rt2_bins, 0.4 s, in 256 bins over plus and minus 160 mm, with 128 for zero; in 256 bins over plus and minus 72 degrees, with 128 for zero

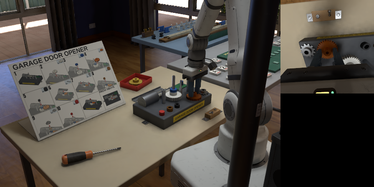R 436 -101 76, 1 0 -100, -26 97 0, 32. Base. Camera -491 636 645, 80 -41 -44, -47 -88 -3

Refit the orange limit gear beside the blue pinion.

0 128 128 127 128 128 128 218 128 128 128
